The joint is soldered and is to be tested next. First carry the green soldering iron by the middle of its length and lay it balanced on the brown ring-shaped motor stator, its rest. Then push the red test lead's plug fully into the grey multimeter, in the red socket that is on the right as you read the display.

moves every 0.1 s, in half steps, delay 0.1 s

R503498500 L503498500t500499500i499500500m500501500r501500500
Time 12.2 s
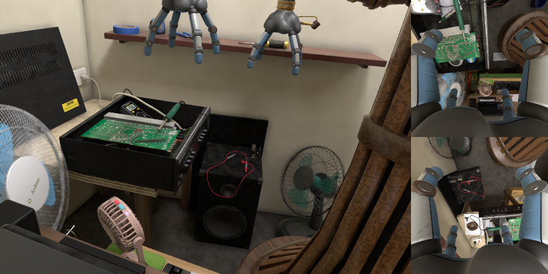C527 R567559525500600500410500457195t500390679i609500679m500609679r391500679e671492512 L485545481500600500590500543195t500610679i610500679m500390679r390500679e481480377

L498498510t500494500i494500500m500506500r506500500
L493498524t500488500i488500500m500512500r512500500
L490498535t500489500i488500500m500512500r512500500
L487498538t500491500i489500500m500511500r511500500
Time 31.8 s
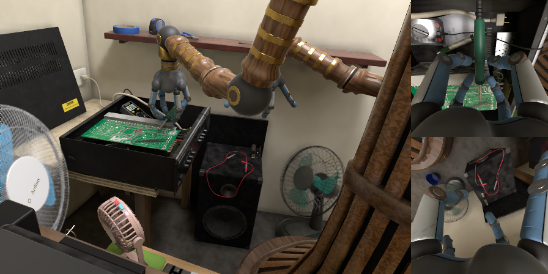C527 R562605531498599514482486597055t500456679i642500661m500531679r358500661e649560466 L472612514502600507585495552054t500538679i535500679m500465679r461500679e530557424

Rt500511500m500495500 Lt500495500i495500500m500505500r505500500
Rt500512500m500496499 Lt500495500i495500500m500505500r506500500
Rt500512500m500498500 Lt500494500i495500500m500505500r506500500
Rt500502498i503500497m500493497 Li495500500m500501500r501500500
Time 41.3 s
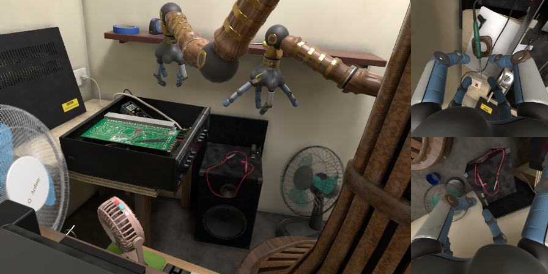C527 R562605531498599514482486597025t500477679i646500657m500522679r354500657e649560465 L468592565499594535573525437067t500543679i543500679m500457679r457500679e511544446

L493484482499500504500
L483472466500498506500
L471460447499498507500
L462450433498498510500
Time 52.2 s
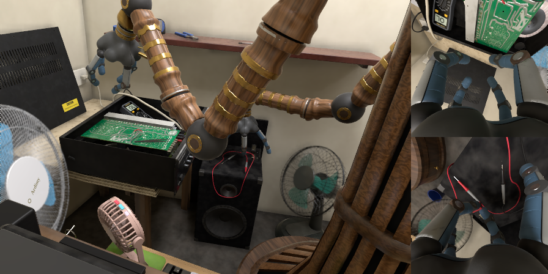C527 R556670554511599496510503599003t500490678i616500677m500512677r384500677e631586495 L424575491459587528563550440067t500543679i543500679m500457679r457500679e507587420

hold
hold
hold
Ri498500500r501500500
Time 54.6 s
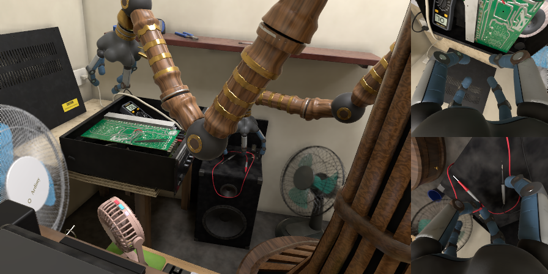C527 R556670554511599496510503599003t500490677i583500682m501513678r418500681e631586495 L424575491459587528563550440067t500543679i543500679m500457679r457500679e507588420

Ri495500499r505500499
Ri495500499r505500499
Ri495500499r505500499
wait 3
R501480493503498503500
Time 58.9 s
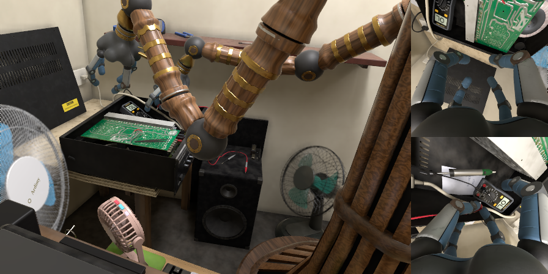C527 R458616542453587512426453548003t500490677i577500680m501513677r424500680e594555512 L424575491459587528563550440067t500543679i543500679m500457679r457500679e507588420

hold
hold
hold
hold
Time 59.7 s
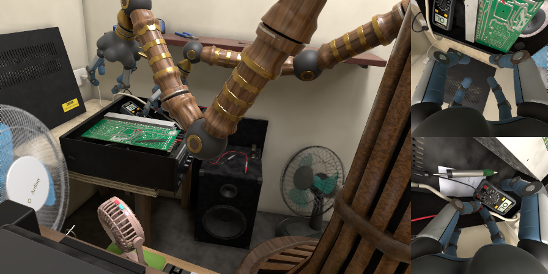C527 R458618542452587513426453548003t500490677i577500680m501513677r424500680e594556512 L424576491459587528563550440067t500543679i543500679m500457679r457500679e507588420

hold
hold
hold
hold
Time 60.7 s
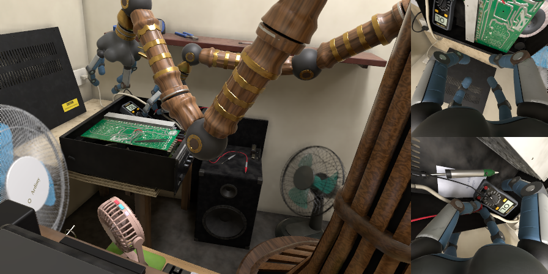C527 R456622543452587513426453548003t500490677i577500680m501513677r424500680e591554511 L424575491459587528563550440067t500543679i543500679m500457679r457500679e507588420

R491526503
R490524504
R491520503
R494514503
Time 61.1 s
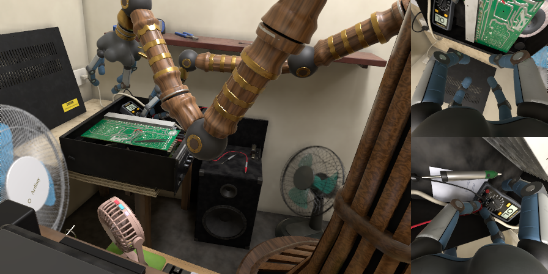C527 R453627544453587513426453548003t500490677i577500680m501513677r424500680e587552509 L424575491459587528563550440067t500543679i543500679m500457679r457500679e507588420

R496512501
R497510500
hold
R501500501
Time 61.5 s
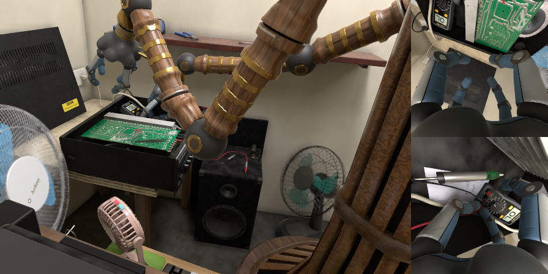C527 R452630545452587513426453548003t500490677i577500680m501513677r424500680e585550508 L424575491459587528563550440067t500543679i543500679m500457679r457500679e507588420

R503498500
hold
hold
hold
R500504500
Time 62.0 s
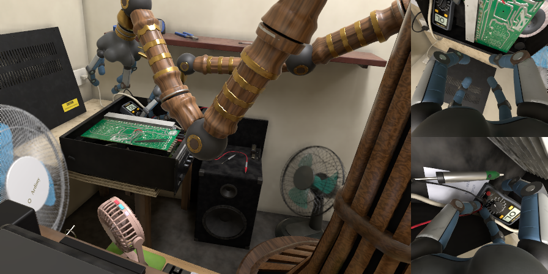C527 R452630545452587513426453548003t500490677i577500680m501513678r424500680e585550508 L424575491459587528563550440067t500543679i543500679m500457679r457500679e507588420

R500510500
R500508500
R500512500
R500512500
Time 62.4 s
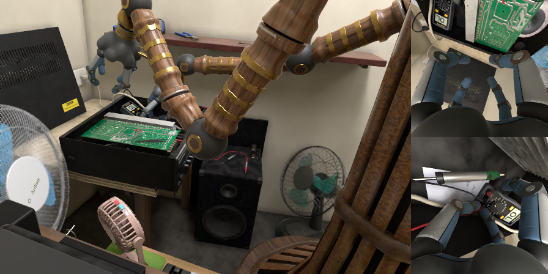C527 R452631545452587513427452548003t500490677i577500680m501512677r424500680e584549507 L424575491458586528562550440067t500543679i543500679m500457679r457500679e507587420

R500514500
hold
R500514500
hold
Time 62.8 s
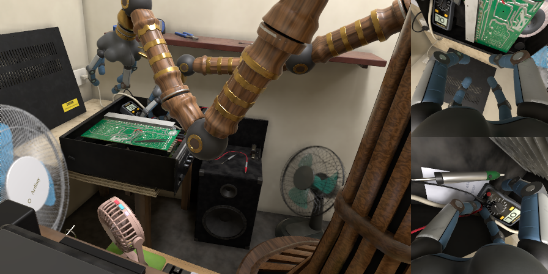C527 R451631545452587513427452548003t500490677i577500680m501512677r424500680e583549507 L424575491458586528562550440067t500543679i543500679m500457679r457500679e507587420

hold
hold
R504500499
R504502499
R504502499
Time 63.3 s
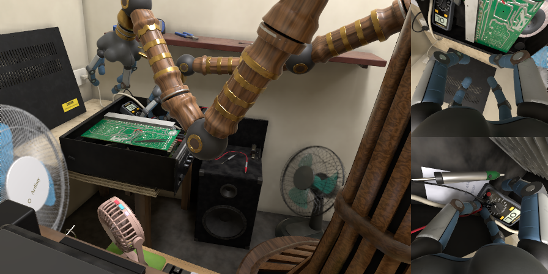C527 R452631545452587513427452548003t500490677i577500680m501512677r424500680e584549507 L423576491459587528563550440067t500543679i543500679m500457679r457500679e507588420

R506496497
R506496497
hold
hold
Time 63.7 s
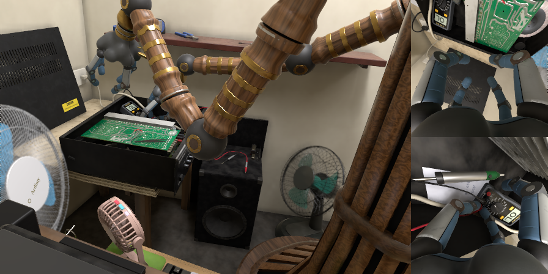C527 R452630545452587513426453548003t500490677i577500680m501512677r424500680e585550508 L423576491459587528563550440067t500543679i543500679m500457679r457500679e507588420

hold
hold
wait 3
R504496499t500492500i495500499m500506501r504500499
hold
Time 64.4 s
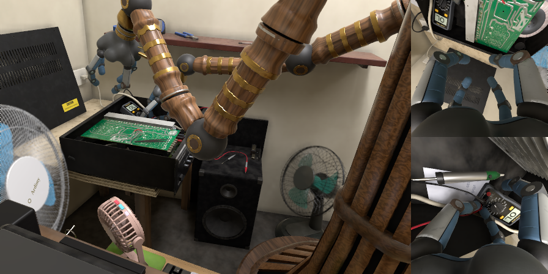C527 R452630545452587513426453548004t500489677i576500680m501513677r424500680e585550508 L424575491459587528563550440067t500543679i543500679m500457679r457500679e507588420

Rt500492500
Rt500491499m500506500
Rt500491500m500506500
Rt500494501m500507501
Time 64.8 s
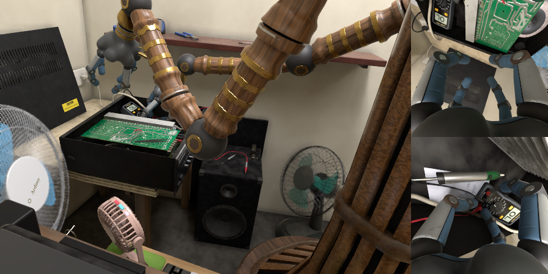C527 R452630545452587513426453548020t500478676i573500679m501517676r427500679e585550508 L424575491459587528563550440067t500543679i543500679m500457679r457500679e507588420

Rt500498502m499505502
Rt500500502
hold
Rm500503502
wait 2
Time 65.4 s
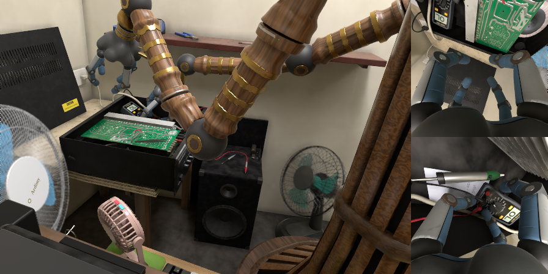C527 R452630545452587513426453548025t500475679i573500679m500520677r427500679e585550508 L424575491459587528563550440067t500543679i543500679m500457679r457500679e507588420

R509484497
R517468495
R527452490m500502501
R533438488
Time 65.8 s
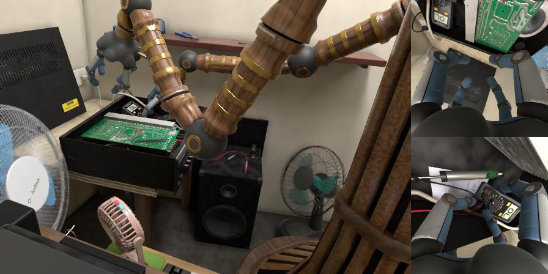C527 R455624544452587513427452548027t500475679i573500679m500522679r427500679e590554510 L423576491459587528563550440067t500543679i543500679m500457679r457500679e507588420

R541422485
R548410483
R550408482
R545412483e525504520
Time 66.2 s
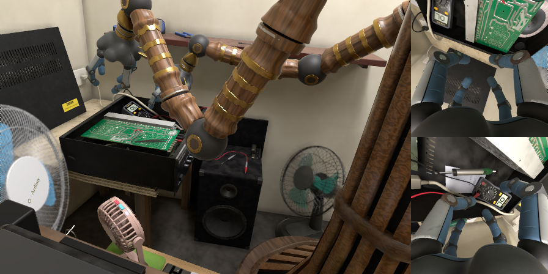C527 R465606540452587513427452548027t500475679i573500679m500522679r427500679e600561513 L424575491459587528563550440067t500543679i543500679m500457679r457500679e507588420

R537430486
R526450492
R514474494
hold
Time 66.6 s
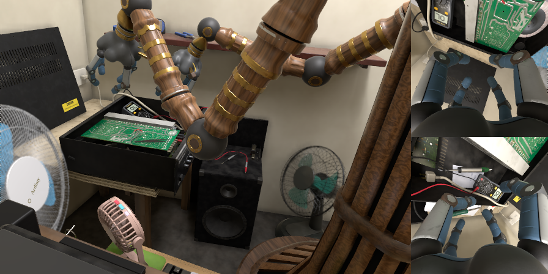C527 R470595538452587513427452548027t500475679i573500679m500522679r427500679e604561516 L424575491459587528563550440067t500543679i543500679m500457679r457500679e507587420

hold
hold
hold
hold
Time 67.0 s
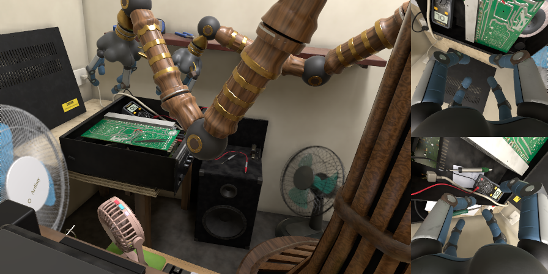C527 R470595538452587513426453548027t500475679i573500679m500522679r427500679e604561516 L424575491459587528563550440067t500543679i543500679m500457679r457500679e507587420

hold
hold
hold
hold
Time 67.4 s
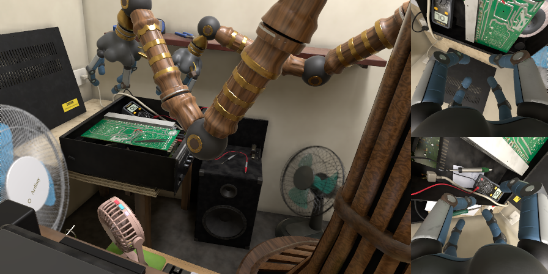C527 R470595538452587513426453548027t500475679i573500679m500522679r427500679e604561516 L424575491459587528563550440067t500543679i543500679m500457679r457500679e507587420

hold
hold
hold
hold
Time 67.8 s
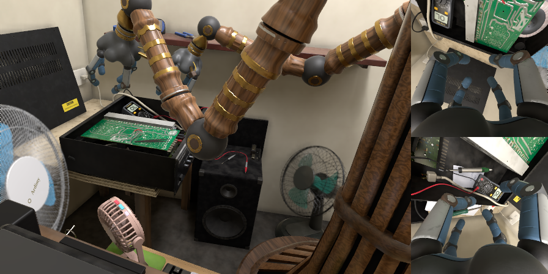C527 R470595538452587513426453548027t500475679i573500679m500522679r427500679e604561516 L424575491459587528563550440067t500543679i543500679m500457679r457500679e507587420

done
